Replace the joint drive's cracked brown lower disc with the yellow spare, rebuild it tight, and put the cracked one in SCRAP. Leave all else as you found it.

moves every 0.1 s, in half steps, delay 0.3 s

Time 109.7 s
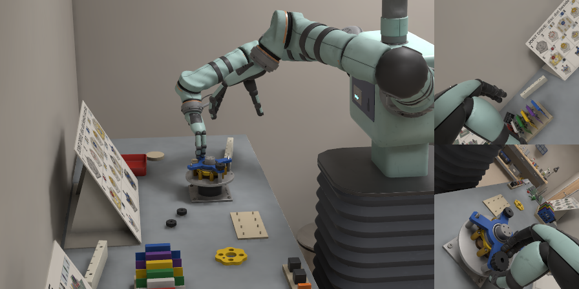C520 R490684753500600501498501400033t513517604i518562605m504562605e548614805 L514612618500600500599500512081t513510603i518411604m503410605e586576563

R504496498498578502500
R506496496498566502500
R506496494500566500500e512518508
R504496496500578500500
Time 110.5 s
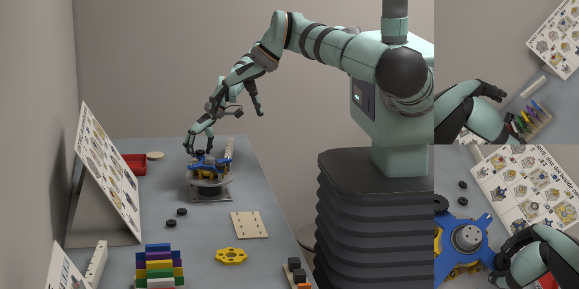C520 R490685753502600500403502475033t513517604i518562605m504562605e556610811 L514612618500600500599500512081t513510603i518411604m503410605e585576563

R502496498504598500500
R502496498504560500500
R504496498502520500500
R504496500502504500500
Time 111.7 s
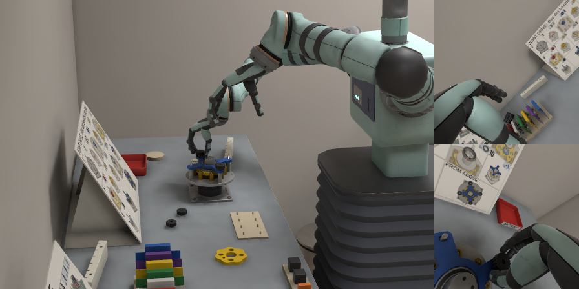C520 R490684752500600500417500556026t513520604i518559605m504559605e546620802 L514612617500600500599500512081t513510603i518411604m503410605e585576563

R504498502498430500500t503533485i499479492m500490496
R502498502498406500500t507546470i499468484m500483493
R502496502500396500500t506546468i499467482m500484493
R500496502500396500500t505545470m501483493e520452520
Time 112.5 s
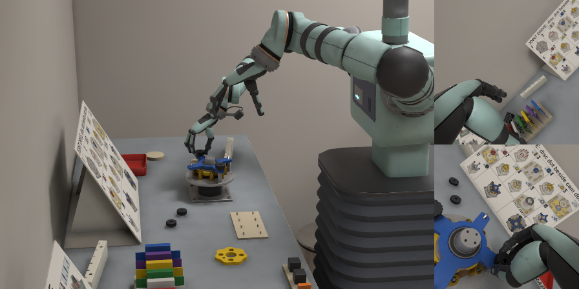C520 R491684753501600501415501447018t515525604i519555604m502556604e557608811 L514612618500600500599500512081t513510603i518411604m503410605e585576563

R496496502500428502500t498517494i498488496m501495498
R498496500498422500500t495510497i500493498m501498499
R498498500498410498500t494505499i500496499m501499500
R498496500498400500500t495505499m501499500
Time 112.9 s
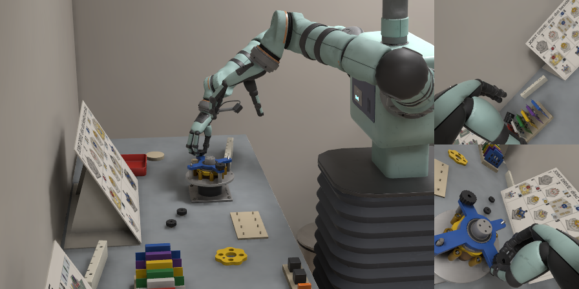C520 R490684753500600502447501415019t516524604i518556605m503556605e555608810 L514612617499600500599501512081t513510603i518411604m503410605e585576563

R498496498498394500500t496510497i499493498m500497499
R500498498500394500500t499518494i499487496m500494498
R500496496500394500500t500524491i499483494m500492497
R500496496500394500500t501527489i499481493m501491497
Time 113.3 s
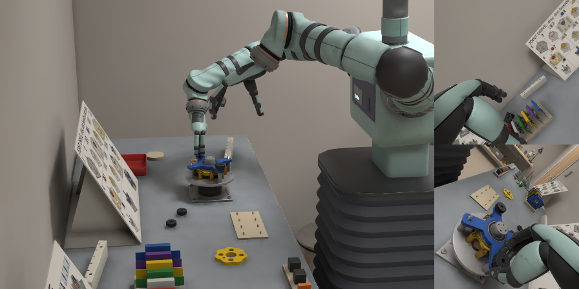C520 R490684753500600500518500402021t513523604i518557605m504557605e546618803 L514612618500600500599500512081t513510603i518411604m503410605e585576563

R500496496502394500500t501528488i498481493
R500496496502394500500t501527489
R502496496502394500500t501525490i499482494e462492435
R502496494502394500500t501524491i500484495m500492497
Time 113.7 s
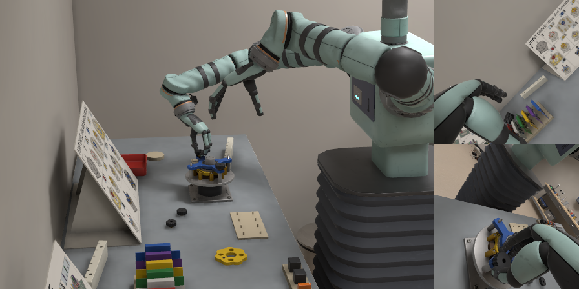C520 R490684753500600499588500452019t513524604i518556605m504556605e534621787 L514612618500600500599500512081t513510603i518411604m503410605e585576563

R502496496502394500500t501522492i499486495m500493497
R502496496500394500500t500518494i498488496m500494498e489494478
R504496496500394500500t500515495i499490497m501495498e494486492
R504496496502404500500t500514496m501496499e498490500
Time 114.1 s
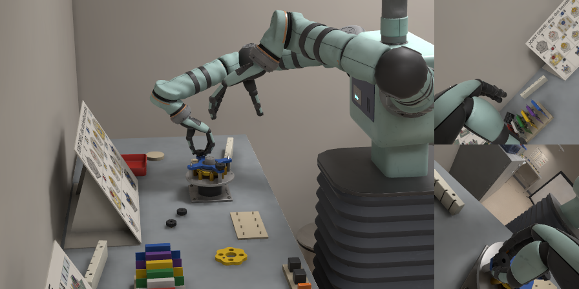C520 R490684753500600500598500520020t513524604i519556605m503556605e529620777 L513612617500600500599500512081t513510603i518411604m503410605e586576563

R504496496502442500500t500514496i499490497
R504496498t500516495i499488497m501495498
Rt500519494i498486496m500494498
Rt500521492i499485495m500493497
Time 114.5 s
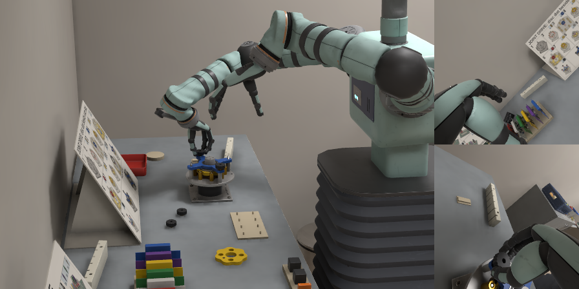C520 R490684753500600501566499575020t513523604i519557605m504556605e528618778 L514612617500600500599500512081t513510603i518411604m503410605e586576563

Rt500515495i499489497m500495498
R504496498498504500500t500504499i500497499m501499500
R504496498498510500500t500499500i500501500m501501500
R504496498500526500500t500498500i500501500m500502500
R502496498500546500500t500498500i500502500m500502500
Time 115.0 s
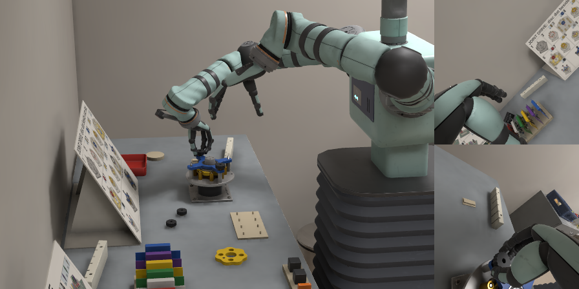C520 R490684753500600500567500574022t513523604i519557605m504557605e528618778 L514612617500600500599500512081t513510603i518411604m503410605e586576563

R502498500500572500500t500498500i500502500m500503500
R502498502500594500500t500497500i500503500m500504500
R502496502500602500500m500502500
R502496502500604500500t500497500
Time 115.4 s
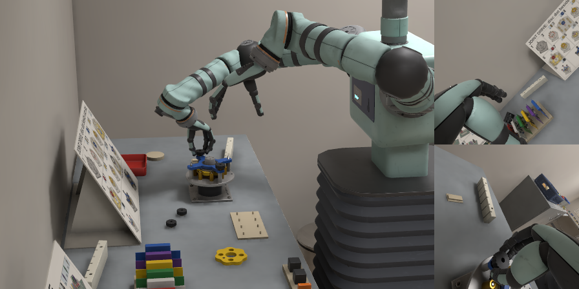C520 R490684752500600500588500547026t513521604i519560605m504559605e527617776 L514612617499600500599500512081t513510603i518411604m503410605e586576563

R502496502500604502500i499500500
R502498502500604500500i499500500m500501500
R504498502498604500500e542518565
R504498504498604502500
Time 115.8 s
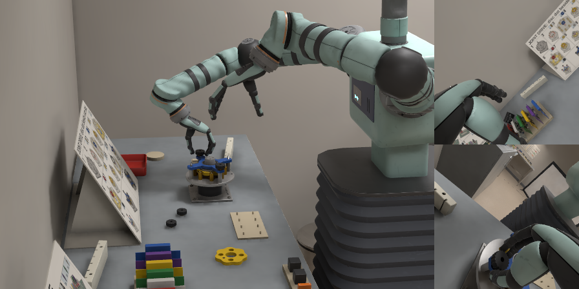C520 R490684752500600501595500470032t513518604i519562605m504561605e530616781 L514612617500600500599500512081t513510603i518411604m503410605e586576563

R502496504498604502500
R502496502498604500500
R504496502498604500500
R504496500500604502500
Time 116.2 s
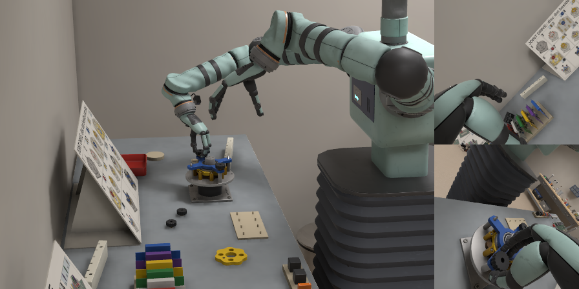C520 R490684753500600501545501411033t513517604i518562605m504562605e540618797 L514612618500600500599500512081t513510603i518411604m503410605e586576563

R504496500500606502500
R504498500500600502500
R504496500498584504500
R506496496498570504500
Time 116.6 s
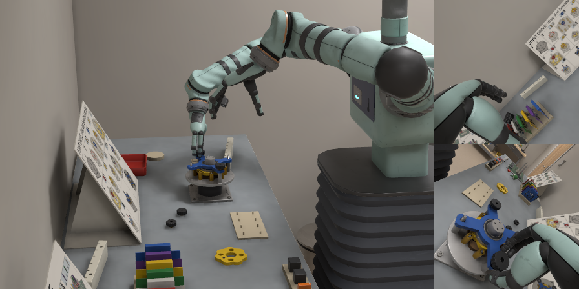C520 R490684753501600501467502406033t513517604i518562605m504562605e552611809 L514612618500600500599500512081t513510603i518411604m503410605e586576563

R508496494498566500500
R506496496498574500500e514532508
R502496498500586502500
R500496500500596502500
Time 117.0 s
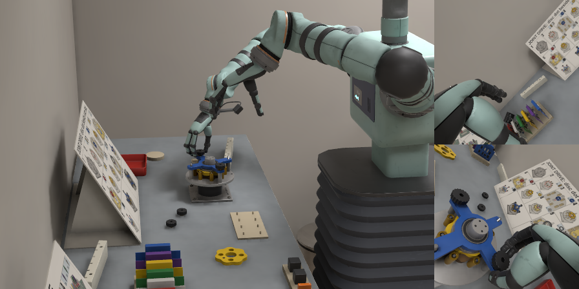C520 R490684753501600500420501440033t513517604i518562605m504562605e555605811 L514612617500600500599500512081t513510603i518411604m503410605e585576563

R500496500500602502500
R500496500502604502500
R500496498504604500500
R502496498504578500500
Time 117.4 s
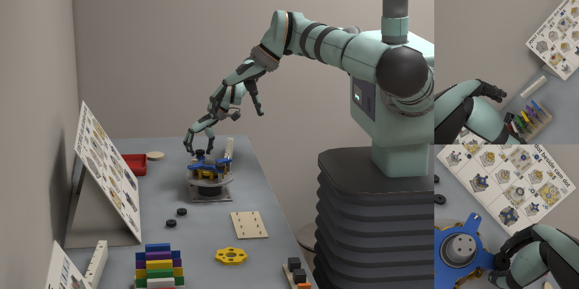C520 R490684753501600499401501516033t513517604i518562605m504562605e554615809 L514612618500600500599500512081t513510603i518411604m503410605e585576563

R502496498504534500500
R504498500502508500500
hold
Ri500499500
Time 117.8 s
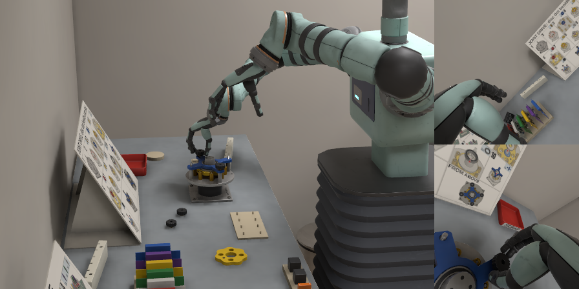C520 R490684752500600500418500557033t513517604i518562605m504562605e547621802 L513612617500600500599500512081t513510603i518411604m503410605e585576563

Rt500505500i500494500m500496500
hold
R502498500500496500500i500495500m500496500
R502498500500492500500t500503500i500499500m500496500
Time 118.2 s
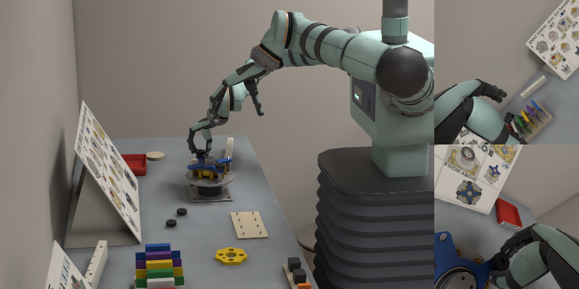C520 R490684753500600500418500557030t513518604i518560605m504562605e547622802 L514612618499600500599501512081t513510603i518411604m503410605e586576563

R502496500500482500500t501516495i499488496m500496498
R502496500500466500500t502526490i499482493m500493497
R502496500500442500500t502528489i499480493m500492497
R502496502500416500500t503530487i500478491m500491497e539460541
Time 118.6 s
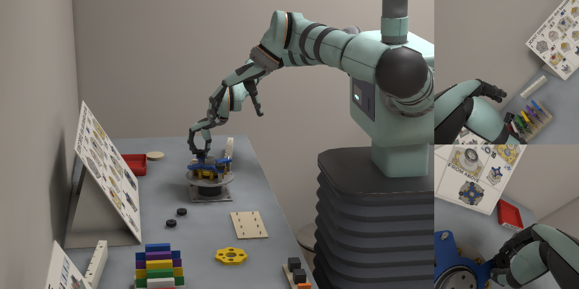C520 R490684752500600500414500551022t513522604i518557605m504557605e548621803 L514612617500600500599500512081t513510603i518411604m503410605e586576563

R502496504498398500500t503532484i500476490m500490496
R504496502498394500500t503533484
R502496502498404500500t504531486i498478491
R500496504498418500500t502528487i503478491m501492497e496456500
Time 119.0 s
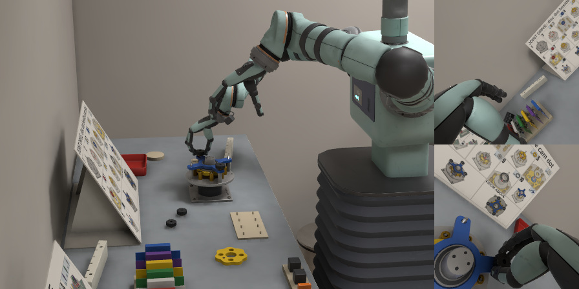C520 R490684752501600500400501495019t513524604i519555605m503556604e555614810 L514612617500600500599500512081t513510603i518411604m503410605e585576563

R500496504498426502500t501524490i501481493m501494498
R498496504500430502500t500518493i495490496m501496499e488498492
R496496504500428500500t499513496i496492497m501498499e494536494
R496496502498422500500t498508498i497494498m501498500
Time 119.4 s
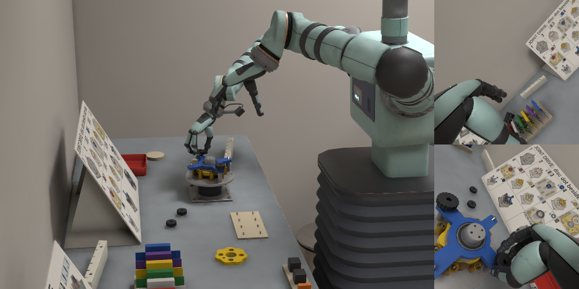C520 R491684752501600500424501435018t514524604i521553605m503557604e556606811 L514612617499600500599500512081t513510603i518411604m503410605e585576563

R496496502498410500500t497510497i498492497
R496496502498400500500t498516495i499488496m500495499
R496496500498396500500t498521493i499485495m500494498
R496496498500396500500t499526489i499480492m501491496
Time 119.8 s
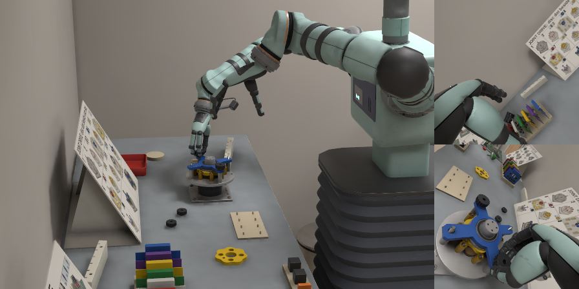C520 R491684753500600501475501403020t515523604i518556605m504557605e553614808 L514612617499600500599501512081t513510603i518411604m503410605e585576563

R496494496500394500500t499527488
R496494496500394500500t498526489e436506422
R498494494500394500500t498525490i498481493m500491497
R498494492502394500500t498523490i498482493m500491497
